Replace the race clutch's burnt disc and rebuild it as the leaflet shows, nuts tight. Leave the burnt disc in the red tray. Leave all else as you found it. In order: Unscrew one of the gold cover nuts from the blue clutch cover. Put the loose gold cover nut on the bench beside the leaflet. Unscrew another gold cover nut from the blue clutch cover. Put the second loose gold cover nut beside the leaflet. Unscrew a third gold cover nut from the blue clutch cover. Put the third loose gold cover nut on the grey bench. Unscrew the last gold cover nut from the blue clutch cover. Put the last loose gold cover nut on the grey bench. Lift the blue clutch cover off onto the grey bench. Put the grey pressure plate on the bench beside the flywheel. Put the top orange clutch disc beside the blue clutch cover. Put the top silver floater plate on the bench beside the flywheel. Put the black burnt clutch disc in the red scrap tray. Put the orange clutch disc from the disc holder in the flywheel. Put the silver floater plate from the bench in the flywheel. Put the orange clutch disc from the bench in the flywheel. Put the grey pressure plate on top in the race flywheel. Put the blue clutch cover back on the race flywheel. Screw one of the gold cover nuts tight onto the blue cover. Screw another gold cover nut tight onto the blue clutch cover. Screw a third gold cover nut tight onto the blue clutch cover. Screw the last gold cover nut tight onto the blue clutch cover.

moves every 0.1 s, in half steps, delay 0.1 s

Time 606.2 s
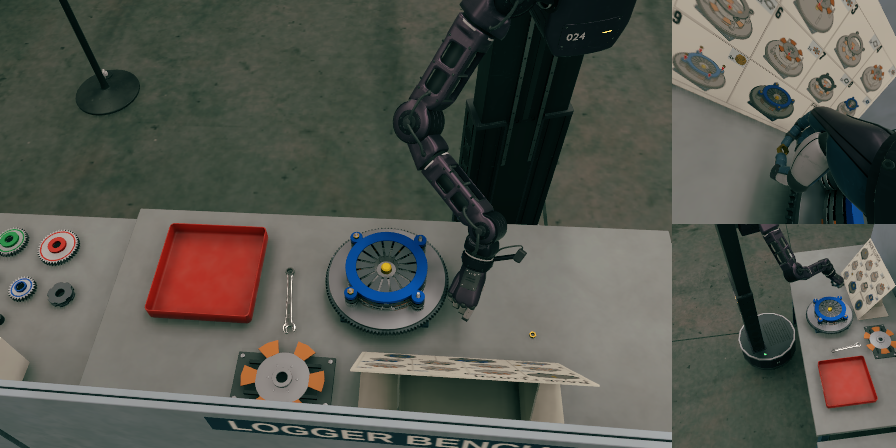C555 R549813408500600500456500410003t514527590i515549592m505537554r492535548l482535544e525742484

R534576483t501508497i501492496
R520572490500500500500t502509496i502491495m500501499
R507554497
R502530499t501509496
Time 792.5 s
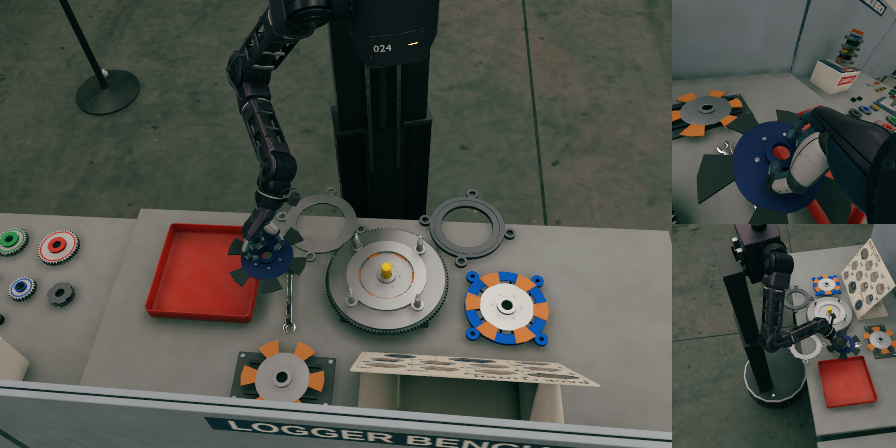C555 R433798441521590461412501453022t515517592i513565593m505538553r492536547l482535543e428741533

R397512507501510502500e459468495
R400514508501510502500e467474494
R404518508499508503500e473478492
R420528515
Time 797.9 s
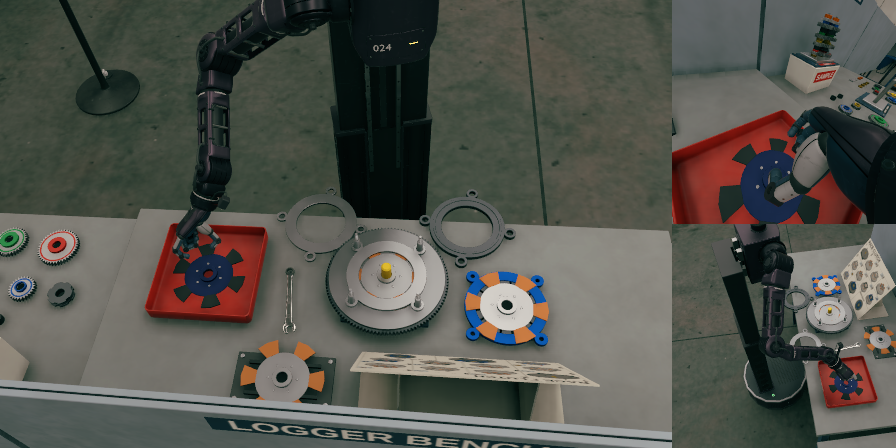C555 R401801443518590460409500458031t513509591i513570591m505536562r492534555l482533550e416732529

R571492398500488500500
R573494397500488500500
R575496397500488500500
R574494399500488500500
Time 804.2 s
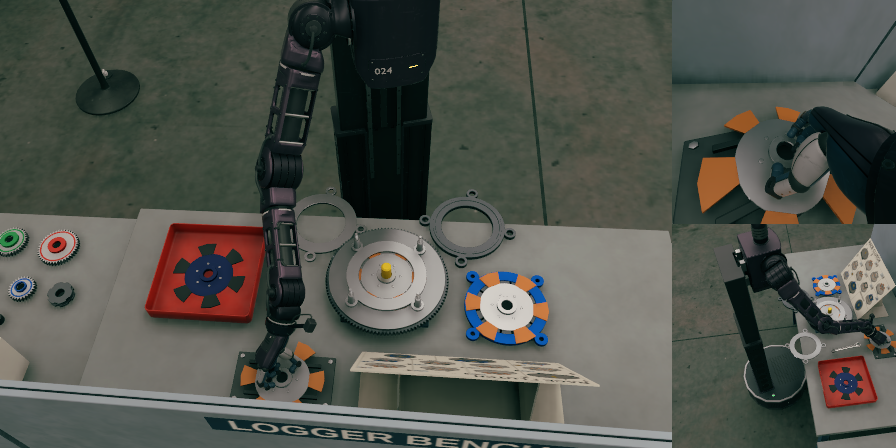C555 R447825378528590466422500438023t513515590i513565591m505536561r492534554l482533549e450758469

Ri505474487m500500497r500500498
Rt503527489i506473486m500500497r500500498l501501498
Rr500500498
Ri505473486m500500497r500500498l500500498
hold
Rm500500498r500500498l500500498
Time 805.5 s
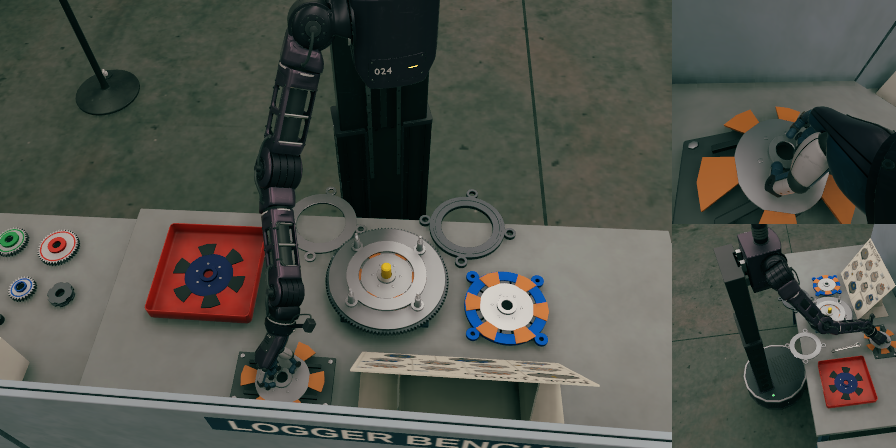C555 R447825378528590467422501437023t514516591i514565591m505538553r492535548l482535543e449759470

R503484501t501517493i503480492m500501499l500501499
R501480502t501519492
R501478504t502522491i504477490r500501499
R501470502t502524489i505475488
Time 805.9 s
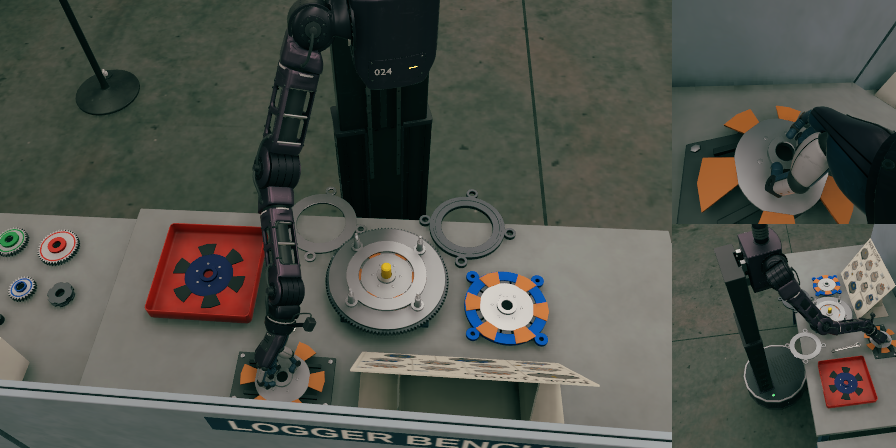C555 R447823378528590466422500438024t514516592i514565591m505538552r491535547l482536542e448759470

R501460502t502527487i504473485r500501500l500500501
R501446502i505473485m500499501
R501432504
R503438503
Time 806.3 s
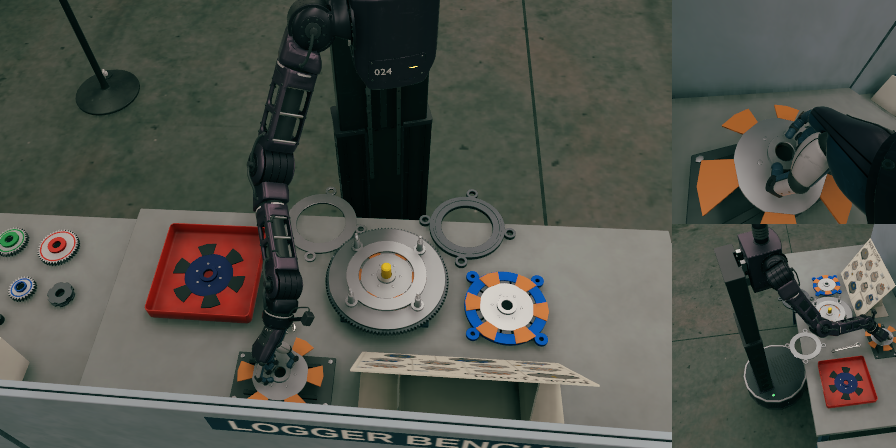C555 R447814378527590466422500438023t513516592i513565592m505538553r491536547l481536543e444758473

R503462501e479490502
R503486501
hold
hold
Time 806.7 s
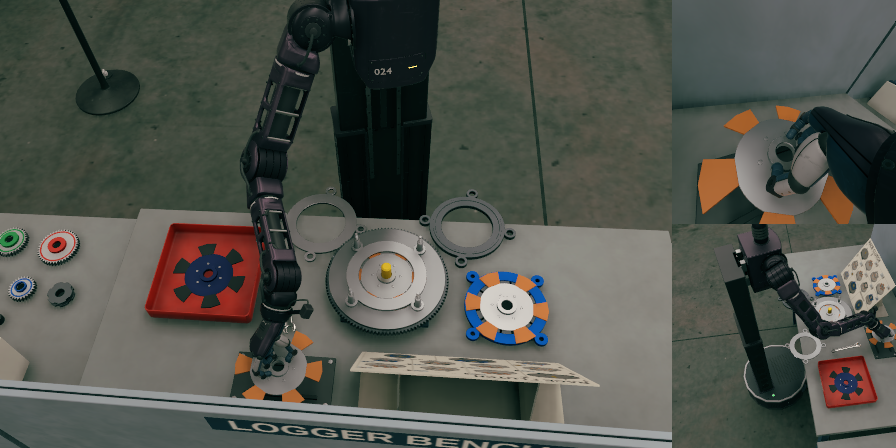C555 R447809378527590466422500438023t513516592i513565592m505538553r491536547l481536543e441757474

hold
hold
R501494504
hold
R500494504
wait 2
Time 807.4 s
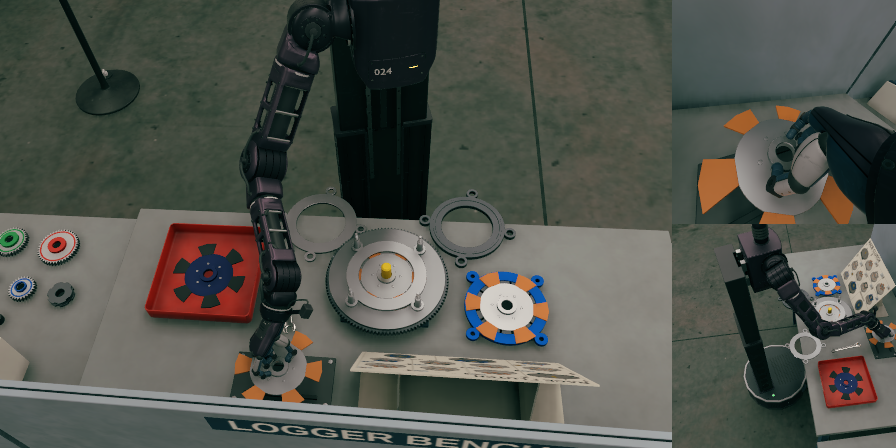C555 R447809378528590466422500438023t513516592i513565592m505538553r491536547l481536543e441757474

hold
R514468514
R528440526
R536426537
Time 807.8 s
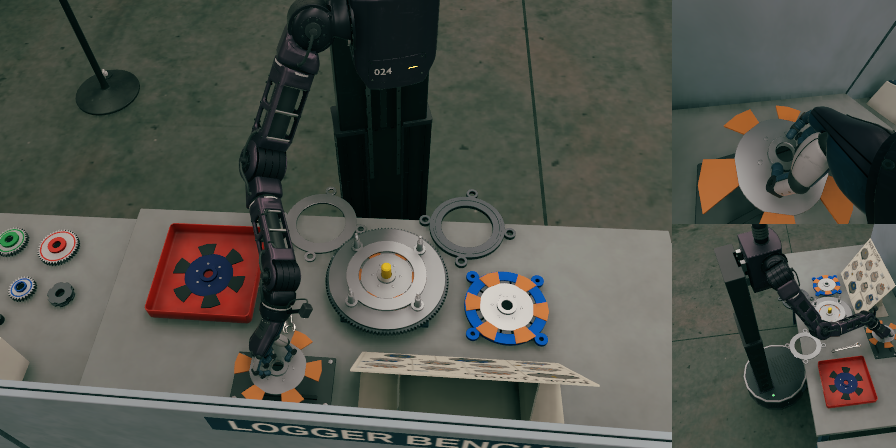C555 R447808378528590466422500438023t513516592i513565592m505538553r491536547l481536543e440757474

R541434544
R553452552
R566468562
R576484571
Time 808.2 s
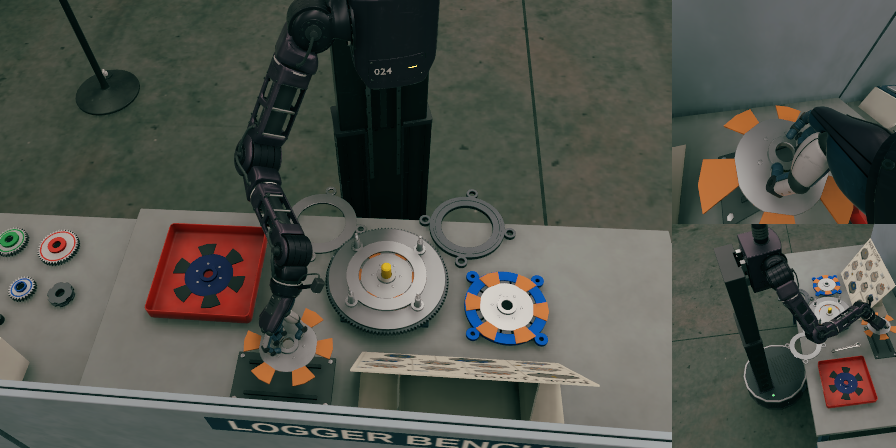C555 R455796386527590466422500438023t513516592i513565592m505538553r491536547l481536543e438759480

R581492577e515524542
R582496579
R582496579500498500500
R583496579e580548569
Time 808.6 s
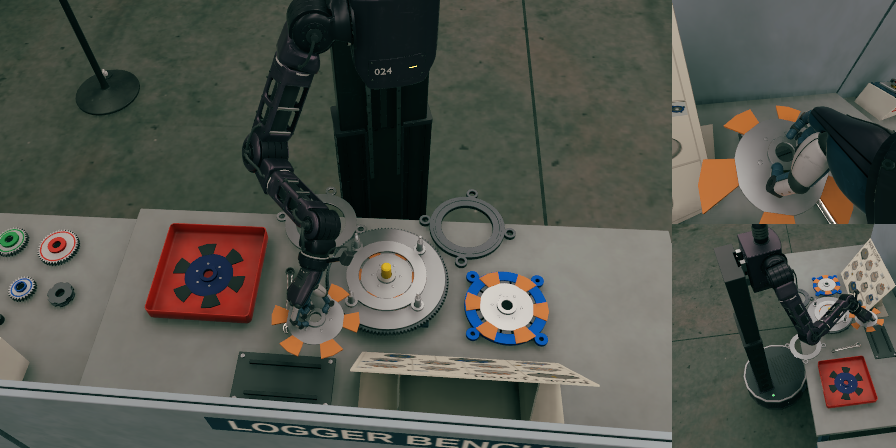C555 R471794401527590466422500438023t513516592i513565592m505538553r491536547l481536543e442765490

R581498577e623558591
R582498579e637550600
R580496580e614528590
R580496580e593512581
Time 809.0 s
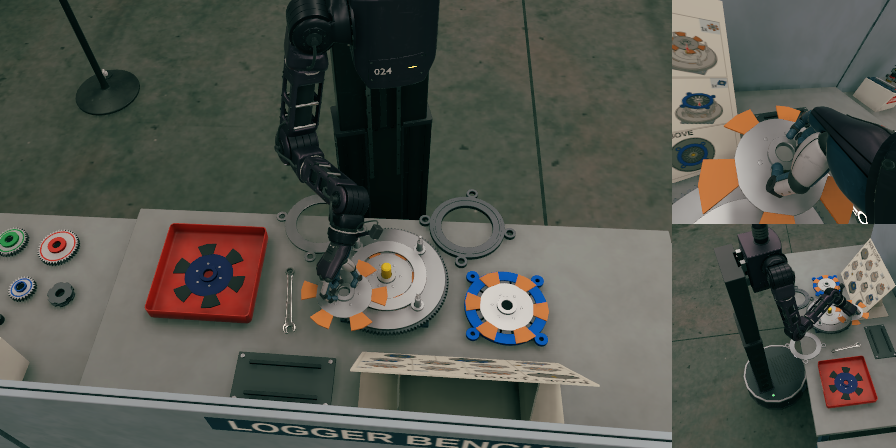C555 R485794414528590466422500437023t513516592i513565592m505538553r491536547l481536543e460773502

R579498578e578502576
R578498576
R577500573t504527485i506473486
R552508548
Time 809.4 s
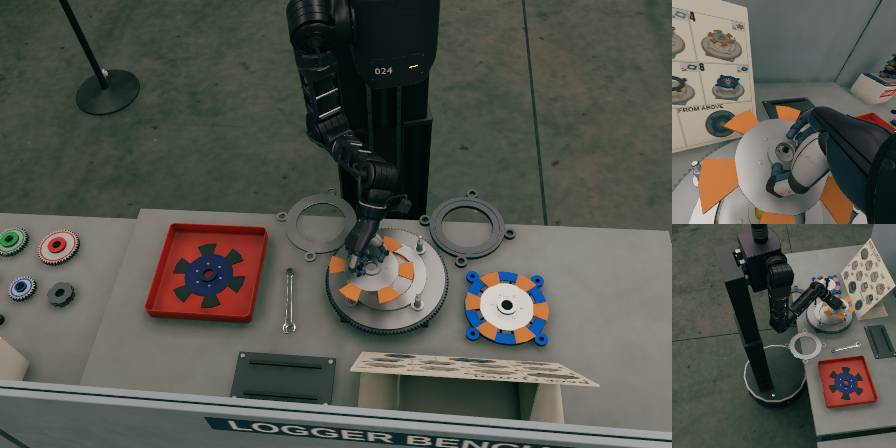C555 R501794431528590466422500437023t513516592i513565592m505538553r491536547l481536543e478773520

R524518523e502498514
R506526504e481502497
R499524498e477502492
R499516498e484502493
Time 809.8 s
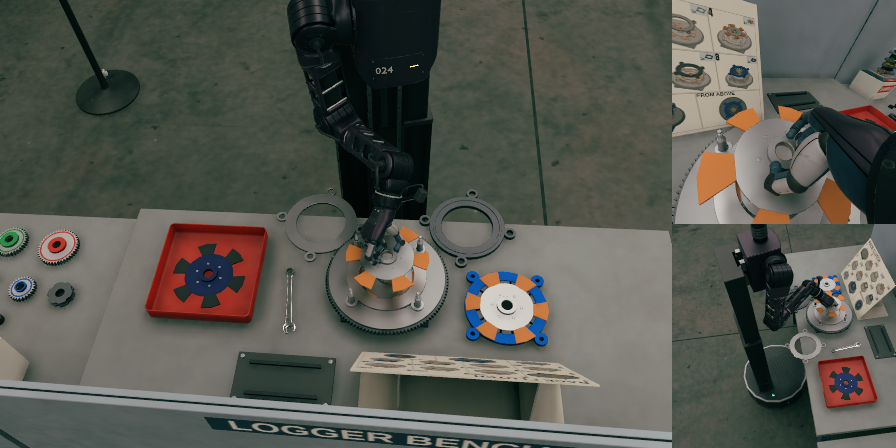C555 R506798435528590466422500437023t516516592i513565592m505538553r491536547l481536543e476773522

hold
hold
hold
hold
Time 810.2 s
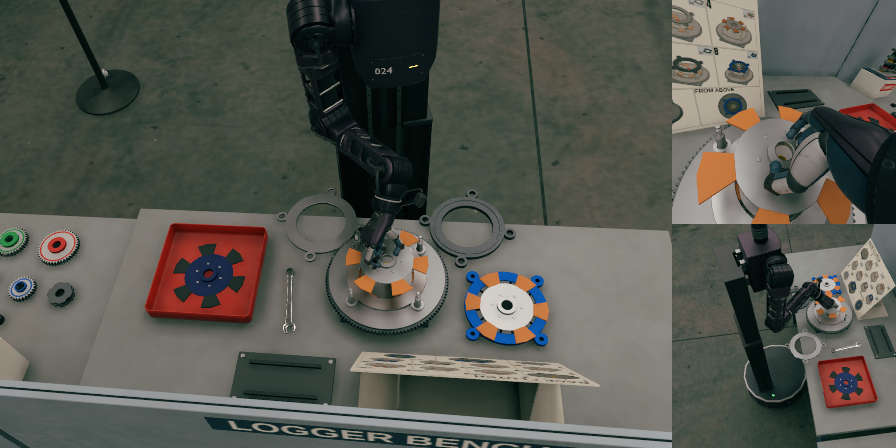C555 R506799435528590466422500437022t516516592i513565592m505538553r491536547l481536543e476773521

hold
hold
R502498499
Rt500526486
R502498499
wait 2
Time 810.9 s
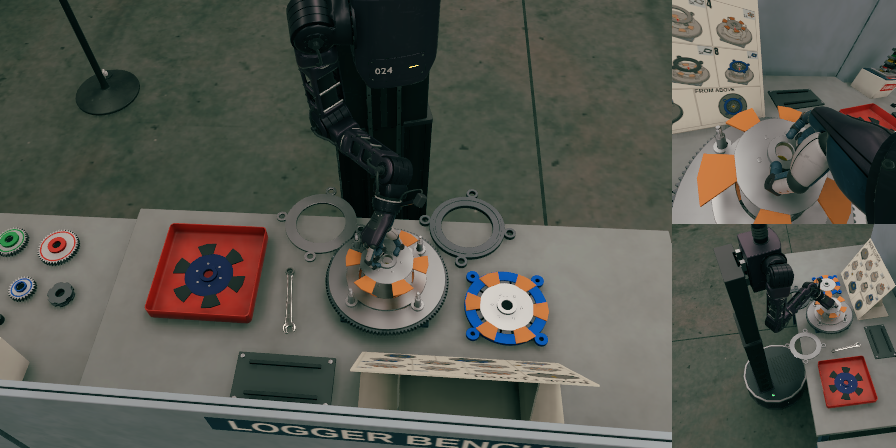C555 R506800435528590466422500437022t515516592i513565592m505538553r491536547l481536543e476773521

R501508502
R499516503
R499524503
R499522503
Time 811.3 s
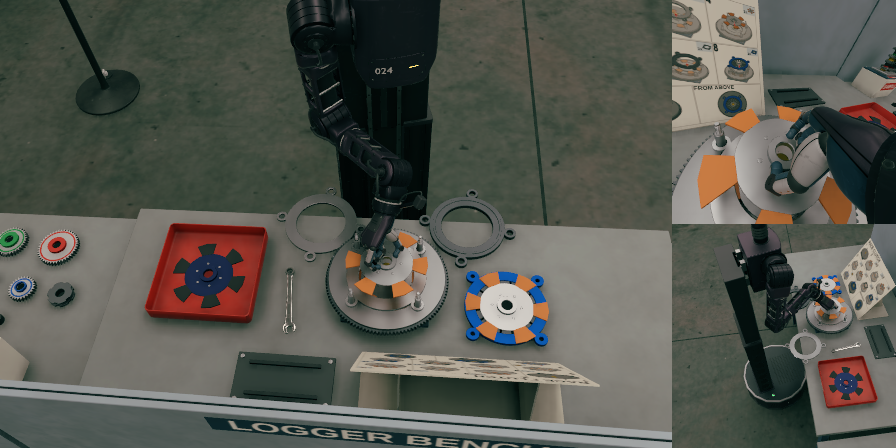C555 R506803435528590466422500437022t514516592i513565592m505538553r491536547l481536543e475773522

R501516502
R501510502
R502508499
R501508502
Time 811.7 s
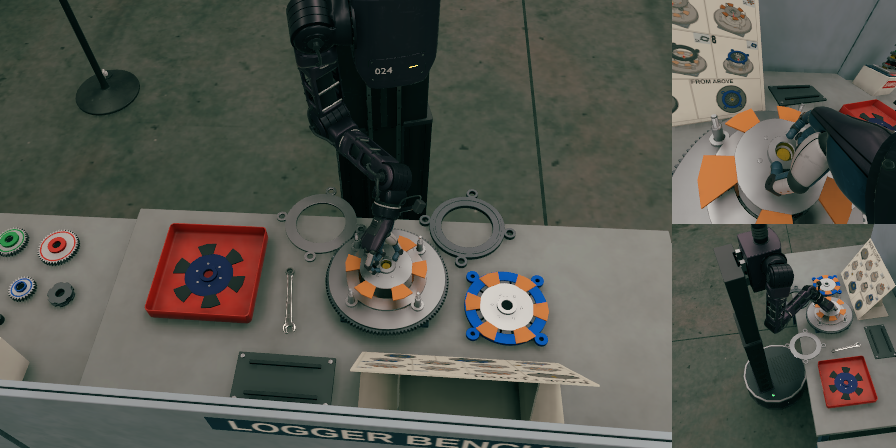C555 R505805435528590466422500437022t514516592i513565592m505538553r491536547l481536543e475773522

R503508501
R500508500
hold
hold
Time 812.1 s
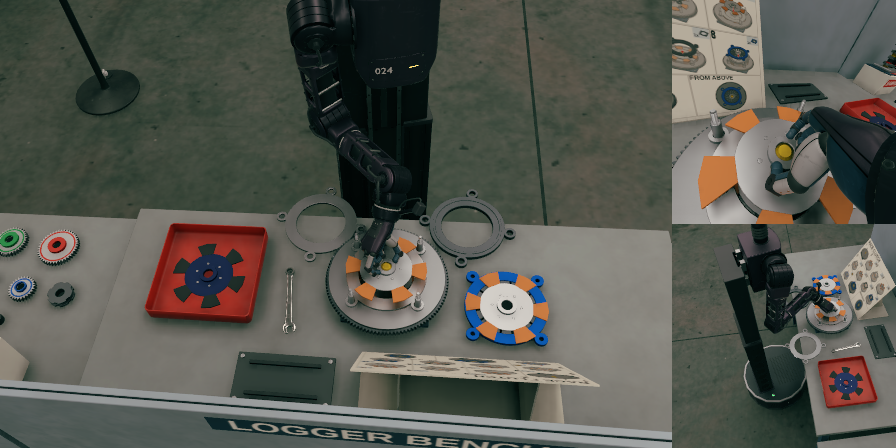C555 R505807435528590466422500437023t514516592i513565592m505538553r491536547l481536543e475773522

hold
R501504502
R501510502
R500516500t501526485
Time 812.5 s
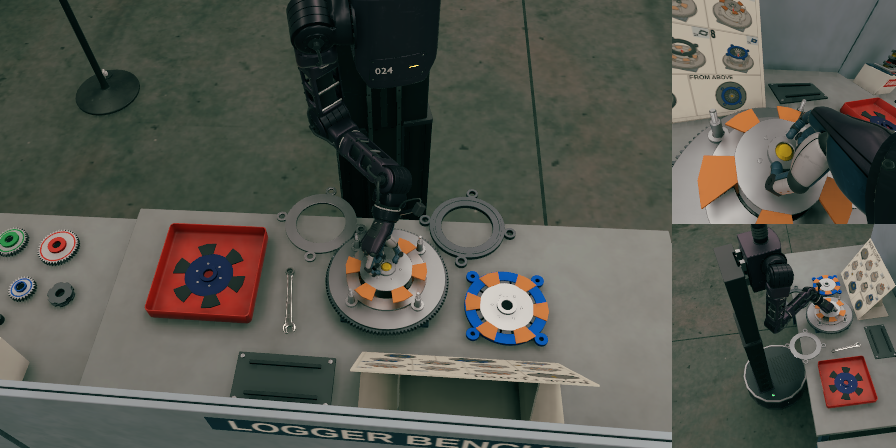C555 R506808435528590466422500437022t514516592i513565592m505538553r491536547l481536543e475773522

R502514499
R500514500
R501514502
R500512500
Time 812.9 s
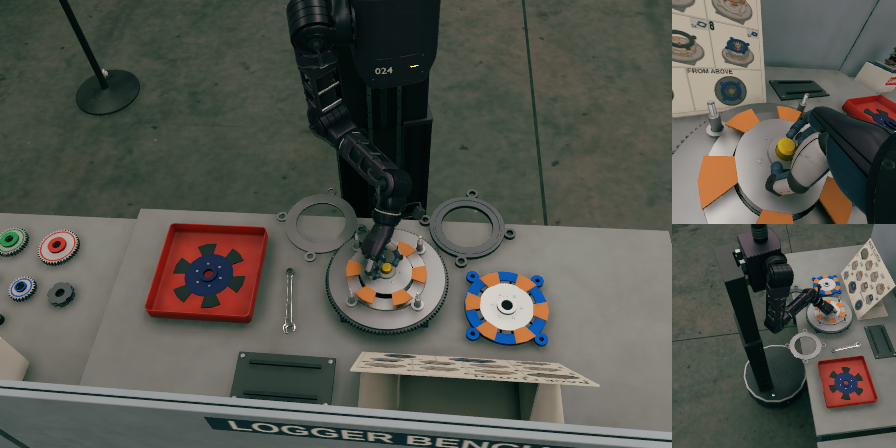C555 R505812435528590466422500437023t514516592i513565592m505538552r491536547l481536543e474773522

R500508500
R502508499
R502508499
hold
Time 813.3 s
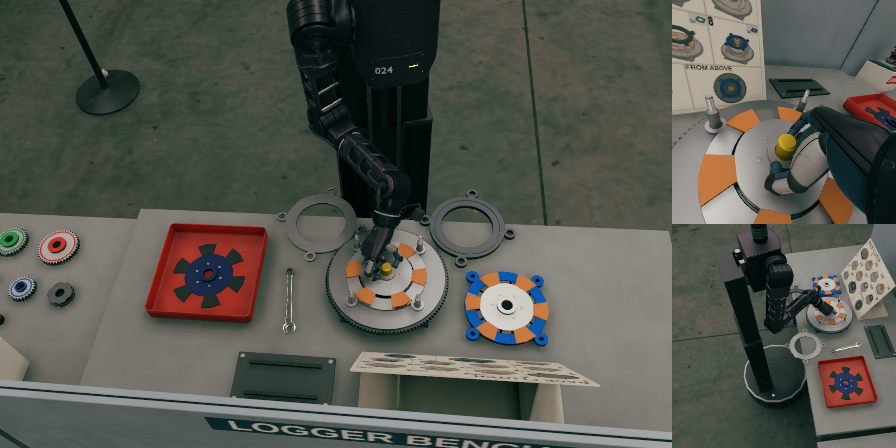C555 R505813435528590466422500437022t515516592i513565592m505538552r491536547l481536543e474773522

hold
R502504499t499522490i504477490
Rt499508497i501491498
Rt500499500i500501500
Rt500497500i500503500
Rt499495500i499505500
Rt497492500i499507502m500500503r500498502l500500502
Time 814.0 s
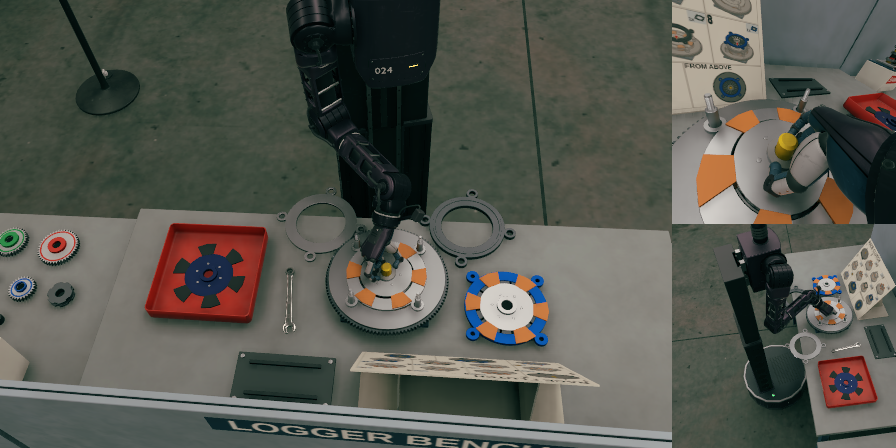C555 R505814435528590466422500437025t516514592i513567592m505538552r491536547l481536543e474773522

Rt496493499m500499505r500499502l501498504
Rt498497499i500506502m500499509r500498506l501498505
Rt500501499i500505502m500500507r500499503l500499503
Rm500500506
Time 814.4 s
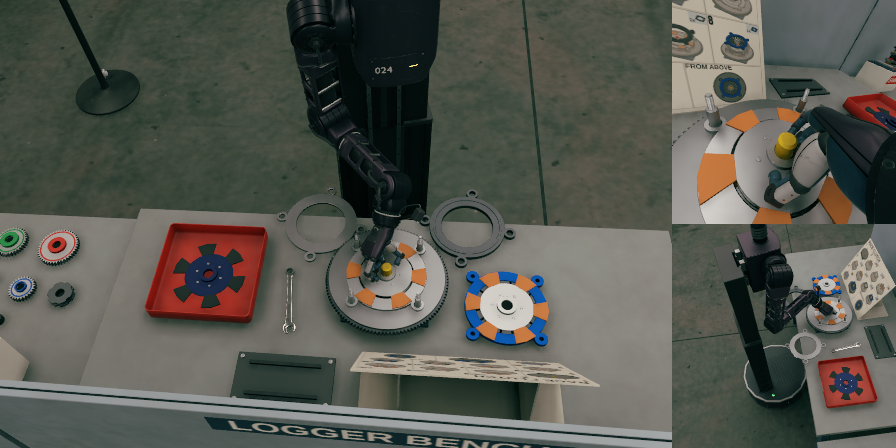C555 R505813435528590466422500437034t512507591i513571593m505536558r491534551l482534547e474773522

Ri499504501m500501507r500500502l500500501
Rm500501507
Rm500502507
R504502494r500500502l500500501
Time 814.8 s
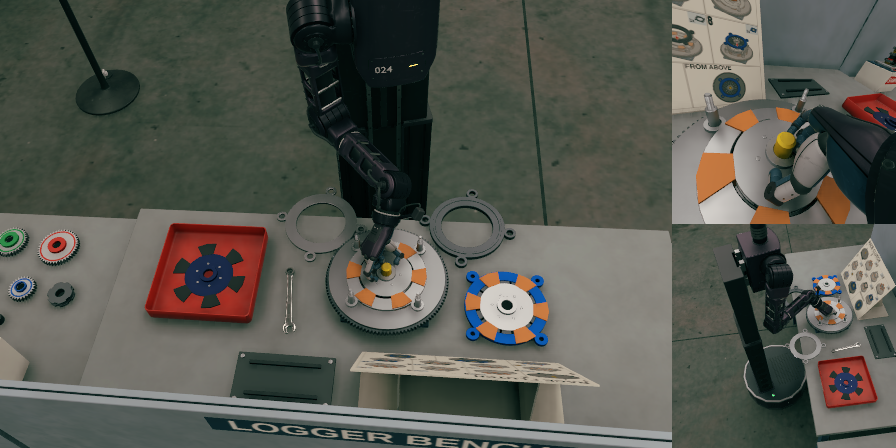C555 R505813436527590465422500437033t513509591i513573594m505536564r491534553l481534548e474773523

R503498492i499502501
R503492492e497502493
R503486492i499500500m500501503r500500501e497500493
R505476496i500495497m500500501l501499501e499500496
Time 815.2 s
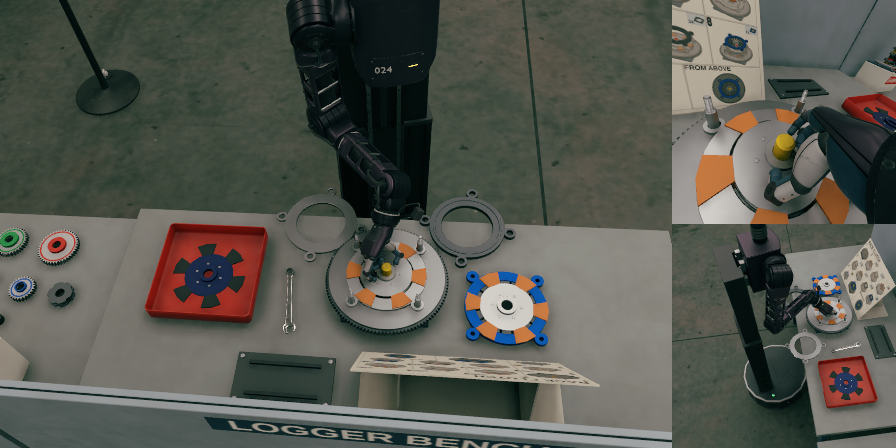C555 R505812435528590466422500437035t513509591i512575595m505538567r491534555l481534549e474773522

R506462498m500499500e503500497
R506446498i501496497m500498499
R506438498m500499496
R504454499m500499495
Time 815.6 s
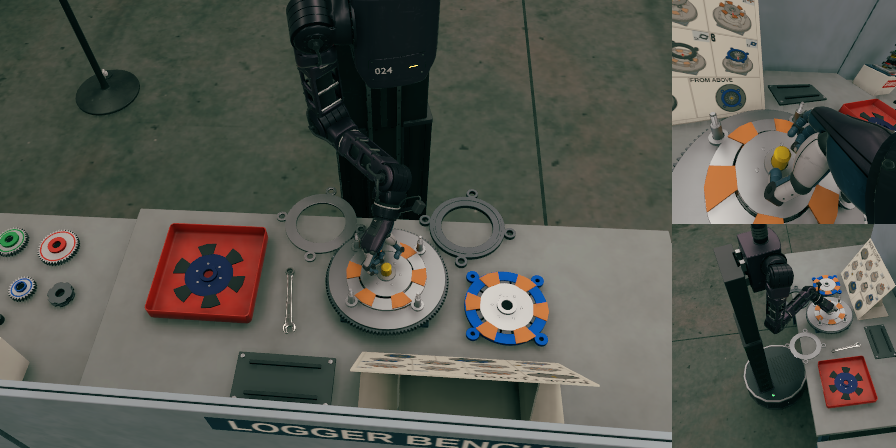C555 R505804435528590466422500437032t513509591i513570592m505537568r491534555l482533550e474773522

R502478499m500500496
Rm500500498
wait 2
R502496499
R502484499e497482499
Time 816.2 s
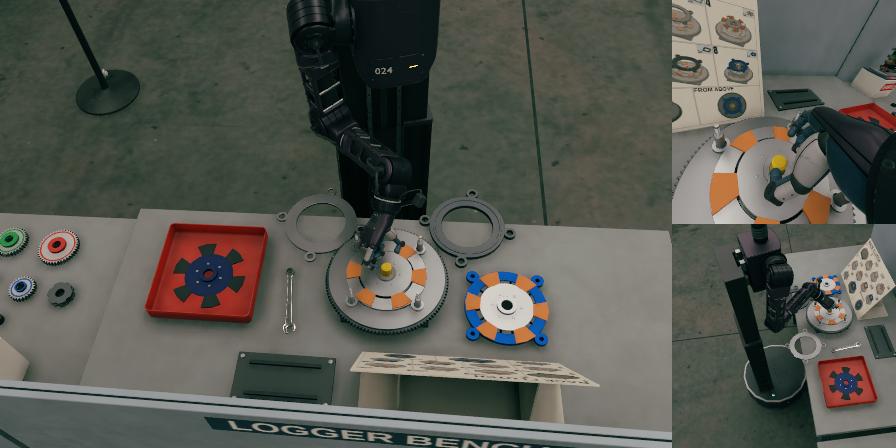C555 R506800435528590466422500437031t513509591i513570591m505537563r491534555l482533550e476773521

R502464499e497464499
R501450502e498452501
R501446502e502452499
R503448501e502454499
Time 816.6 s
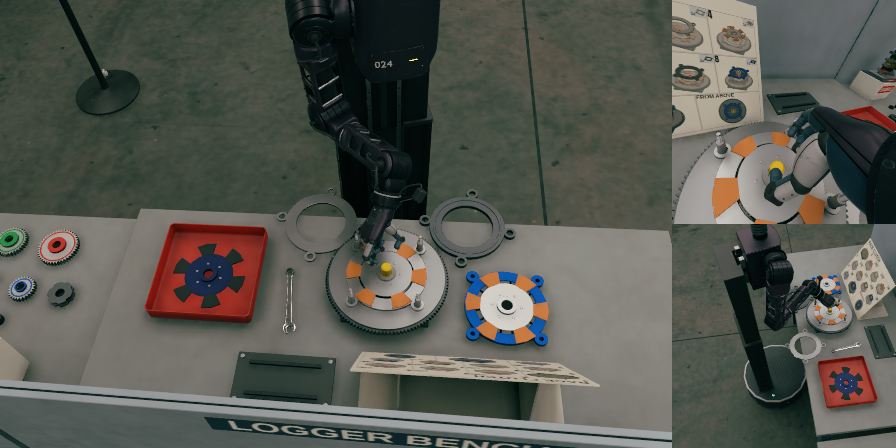C555 R505794435528590466422500437031t513509591i513570591m505537563r491534555l482533550e475768521

R502458499e500454500
R502474499e498462501
hold
hold
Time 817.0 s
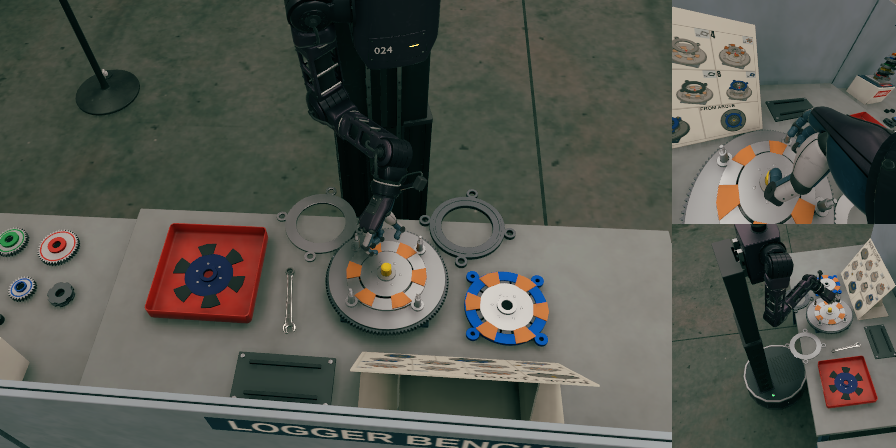C555 R505786435528590466422500437031t513509591i513570591m505537563r491534555l482533550e475759521

hold
hold
hold
R486506519507492501500e495496526
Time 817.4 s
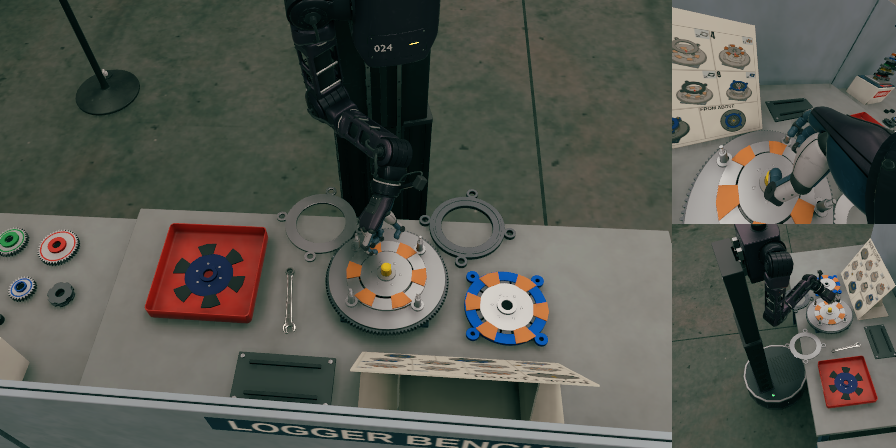C555 R505786435528590466422500437031t513509591i513570591m505537563r491534555l482533550e475759522

R468514539515484505500e478492541
R455518555519480505500e455490544
R453516555519478505500
R455516555519478505500
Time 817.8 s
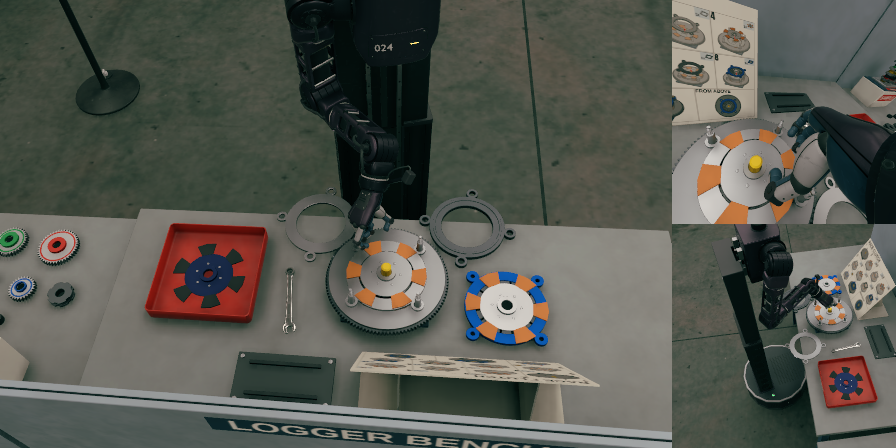C555 R499788443528593477429505430031t513509591i513570591m505537563r491534555l482533550e471758527

R456518557519478505500
R457520565518476508500
R457518575518472508500e432470551
R457518582518468508500e454462568
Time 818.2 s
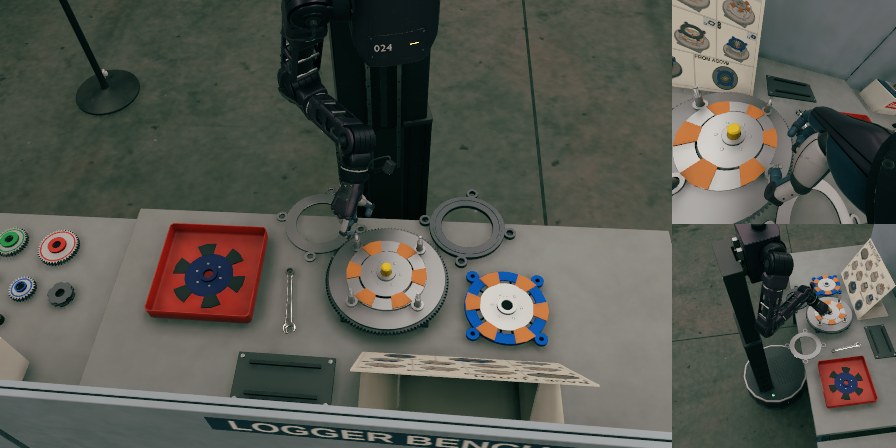C555 R489792457526596495442512419031t513509591i513570591m505537563r491534555l482533550e455753537

R458516584516468509500e462456571
R459518586516468509500e449452561
R459518586516468509500e430446545
R458518584516468509500e423442533
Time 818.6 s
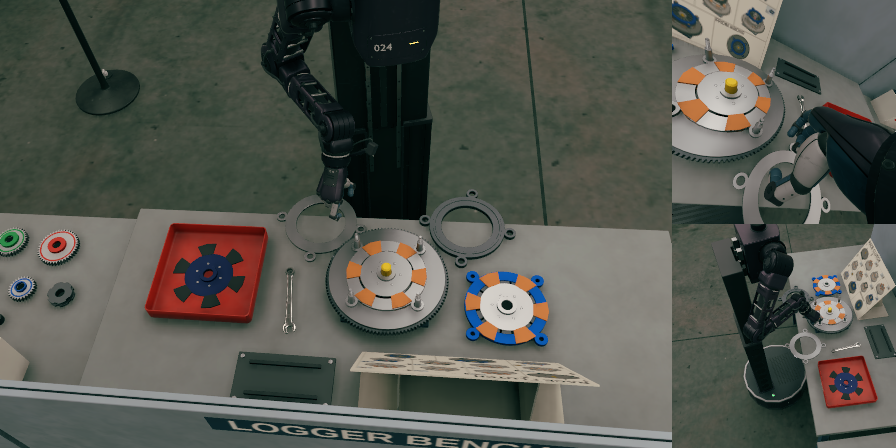C555 R482795472522597509458518411031t513509591i513570591m505537563r491534555l482533550e449746547

R459518581517468510500
R463524580519468510500e425442511
R469530573518470508500e432450497
R479546554515478505500e454470493
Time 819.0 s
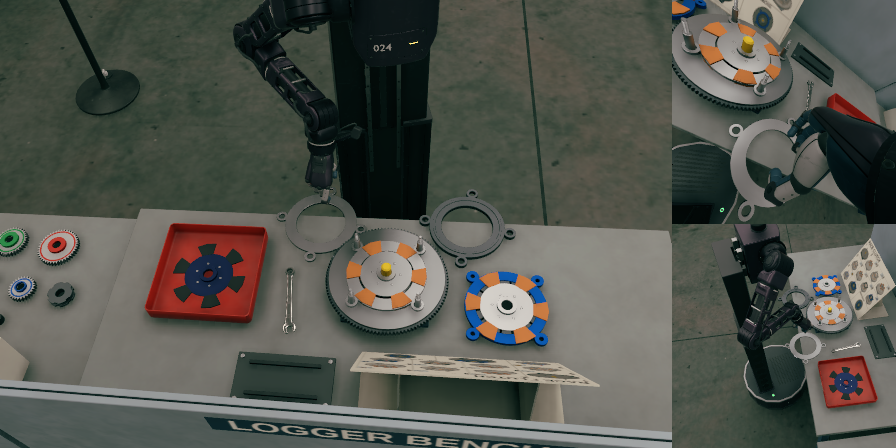C555 R473800490511596526478527406031t513509591i513570591m505537563r491534555l482533550e431733552

R490560534512486502500e483494490
R499572520508490499500
R504574511506492500500
R505552507
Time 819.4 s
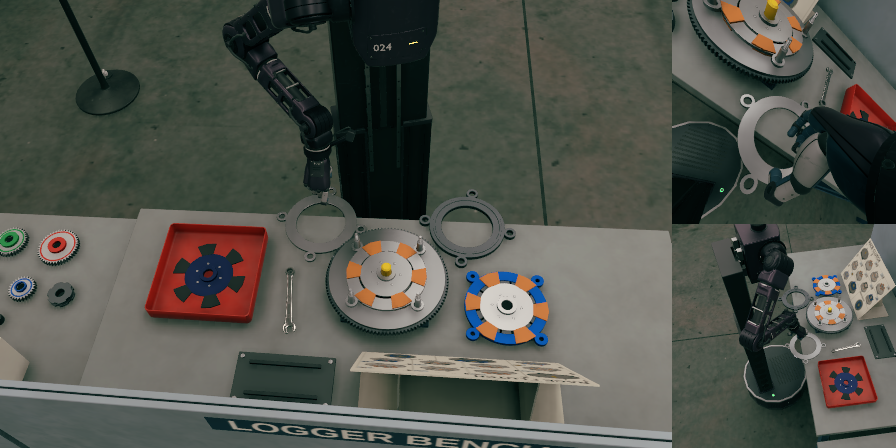C555 R471813496508594532486533407031t513509591i513570591m505537563r491534555l482533550e430734549

R503522501502498499500
hold
hold
hold
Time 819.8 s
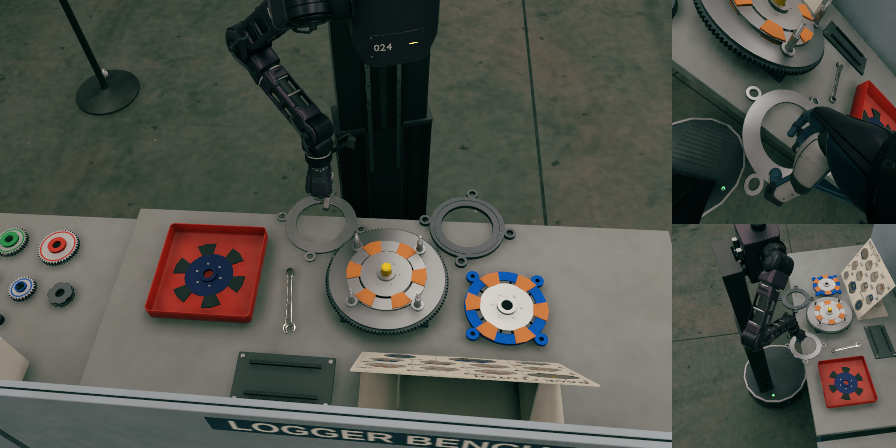C555 R471816497509594533487534407031t513509591i513570591m505537563r491534555l482533550e431735549

hold
hold
R503500497
hold
R504500499
R504500499
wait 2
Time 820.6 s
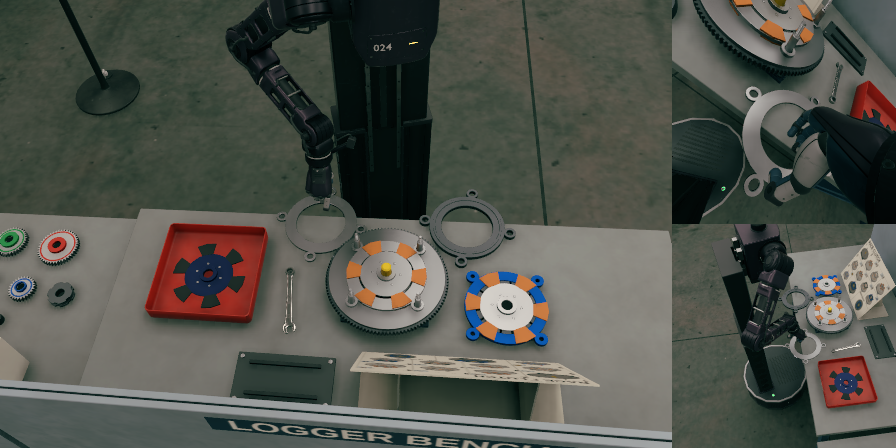C555 R472816496508594533487534407031t513509591i513570591m505537563r491534555l482533550e431735549

Rt502499506i506492505m500497505r500498505l500499496
Rt503490507m500502509r500502510
Rt502489506i505492504m499503510r499503511
Rt501489504i501492503m499503510r499504511
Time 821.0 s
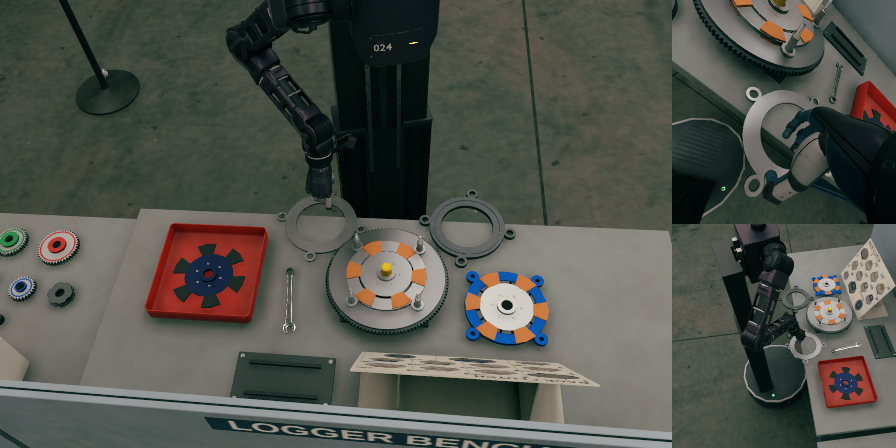C555 R472816496509594533487534407035t515502597i519562596m505537571r491535564l482532546e431735549

Rt499491503i499491503m500501507r499502509
Rt499492503i499491502m500500506r500501507
Rt499493502i499491502m500500506r500500506
Rt499493501i499491501m500500506r500500506
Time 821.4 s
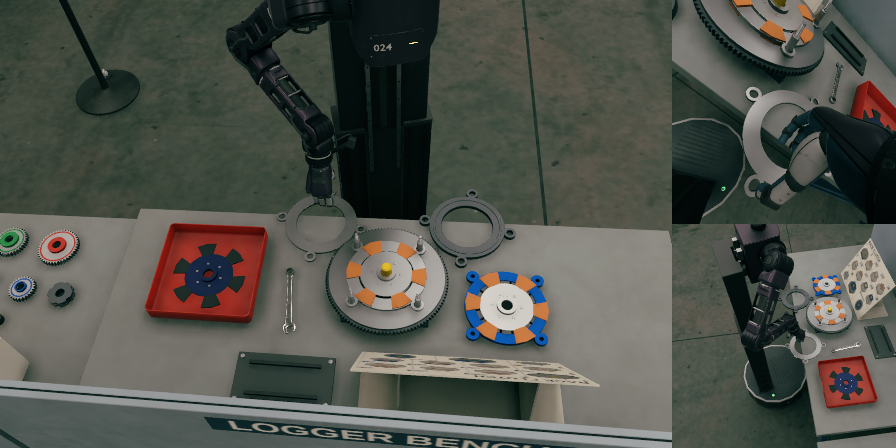C555 R472816496509594533487534407041t515493601i518553599m505538579r491536573l482532546e431735549

Rt499493500i499491501m500501506r500500506
Rt499493499i499492500m500501506r500501506
Rt499493498i500496501m500501506r500501506
Rt500494498i501500503m500501506r500502506
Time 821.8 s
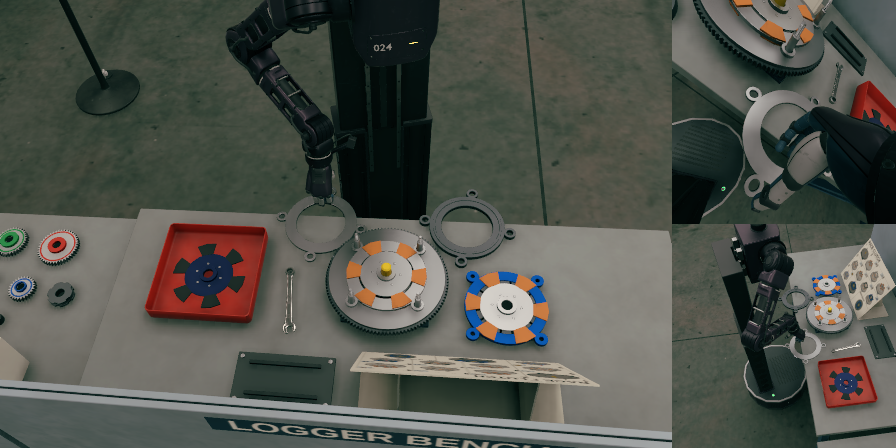C555 R472816496509594533487534407045t513483601i517543600m504539588r491537582l482532546e431735549

Ri501503503m500502506r500502506
Ri500504503m500502506r500502506
Ri500504502m499503506r500502505
Ri500503502m499503506r500503505
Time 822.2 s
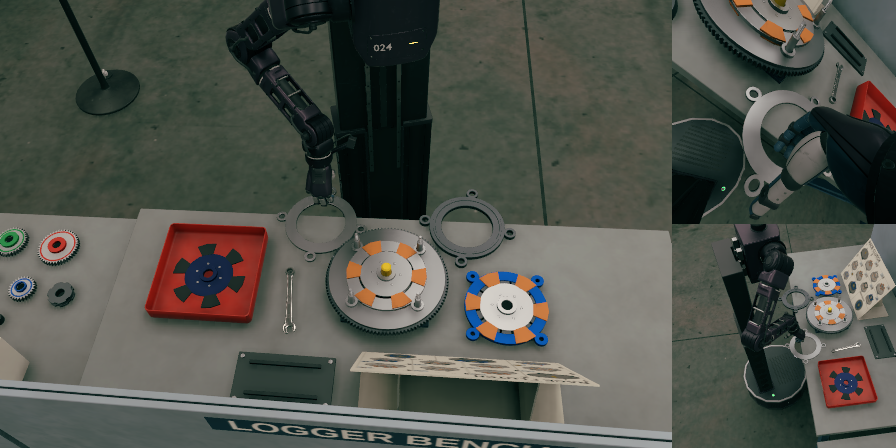C555 R472816496508594533487534407051t514481600i518546604m504541595r491539589l482532546e431735549

Rm499504505r500503505
Rm500504505r499503505
Rm500504505r499503505
Rm500504505r499504505
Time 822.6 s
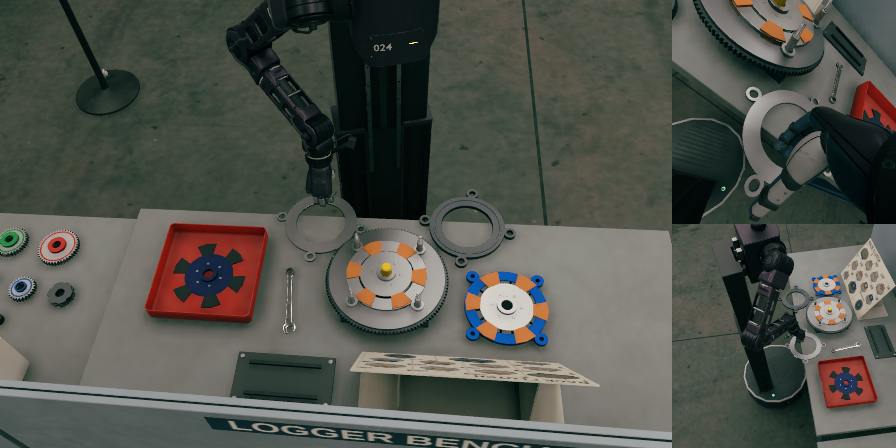C555 R472816496509594533487534407055t514480599i518549606m504546602r490543596l482532546e431735549

Rr500504505
Rm500501501r500505504
hold
hold
hold
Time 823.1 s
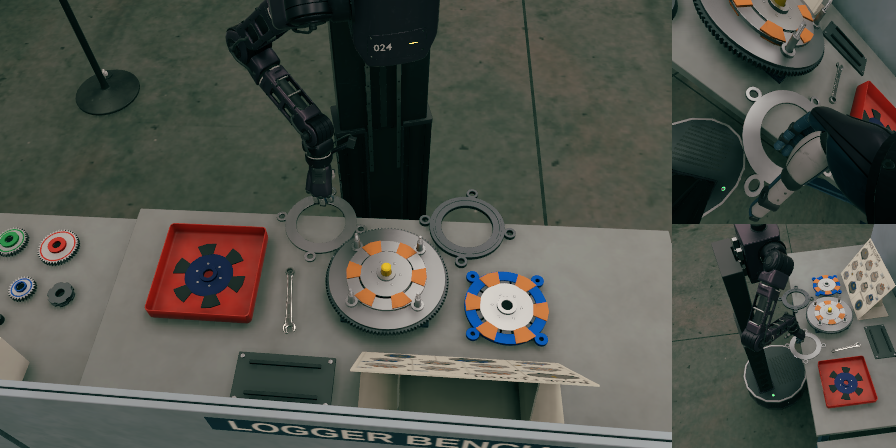C555 R472816496509594533487534407057t514479599i518549606m503549605r490550602l482532546e431735549

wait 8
R503518501
R503536503
R503548503
R503548501
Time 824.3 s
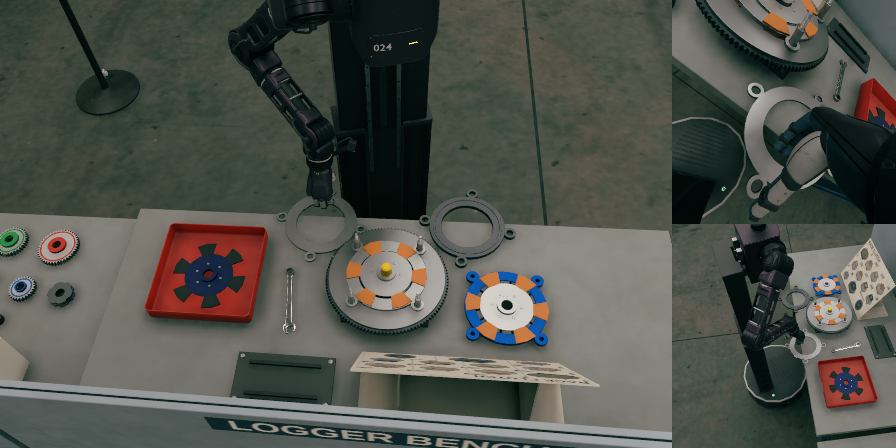C555 R472821497509594533487534407057t514479599i518549606m503549605r490550602l482532546e433737548

R503540501
R503528501
R504520500
R503520501502502499500
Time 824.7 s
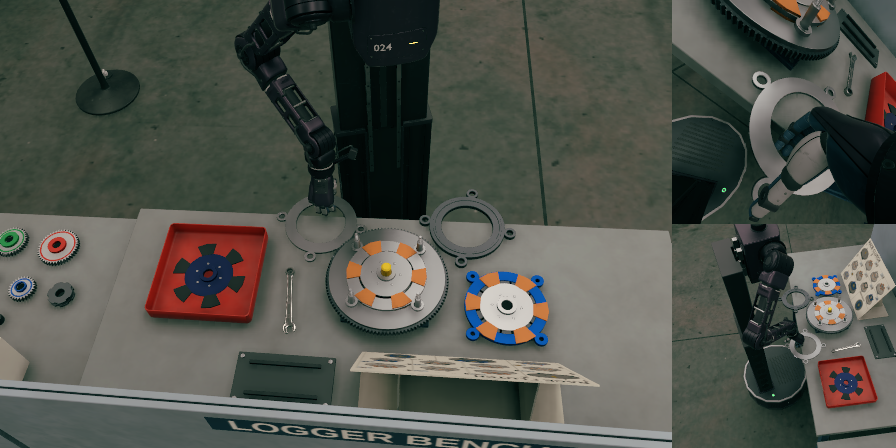C555 R472828497509594533487534407057t514479599i518549606m503549605r490550602l482532546e436739547

R503520507508500499500
R504520511516500498500
R504518511525498498500m500503501
R503516507531498496500m499507502
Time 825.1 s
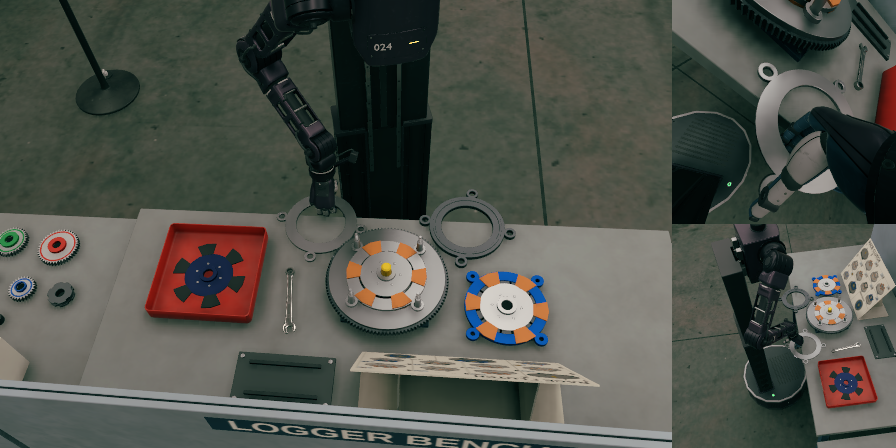C555 R473830499510592538487539409055t514479599i518549606m504545604r490550602l482532546e436740546

R504518509528500495500m499511503
Rm500515503
hold
Rm502514503
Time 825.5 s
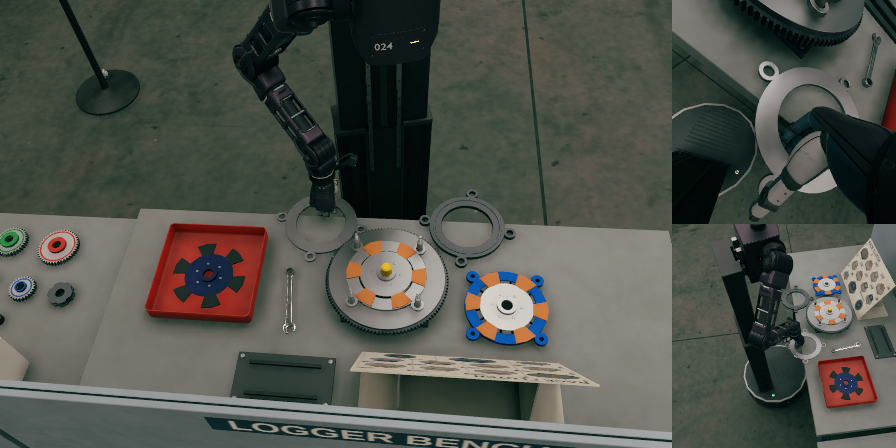C555 R473829499510588546487547413056t514479599i518549606m503546605r490550602l482532546e434741541

R502522510512498497500m502515503
Rm503515502
Rm502514502
Ri500488495m500494494r501491496
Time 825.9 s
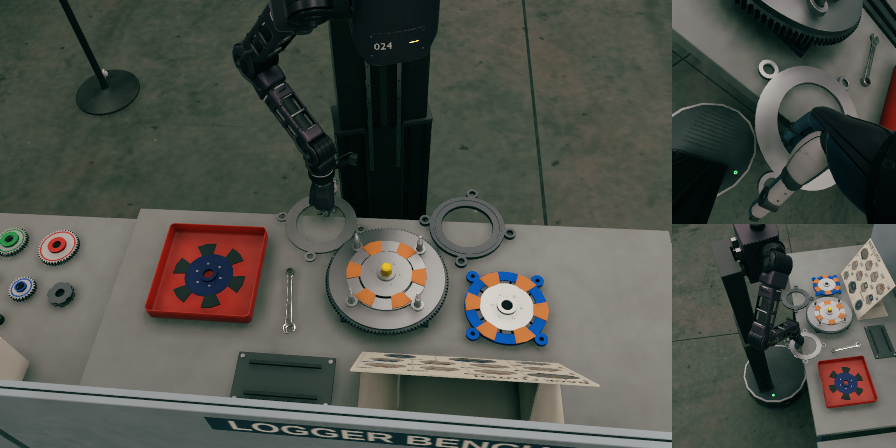C555 R472829499510589545487546412057t514479599i518549606m504548605r490550602l482532546e434741542

Ri499483492m500493495
Ri498482491
Ri498483489m500500499r500493497
Ri499486490r500498499
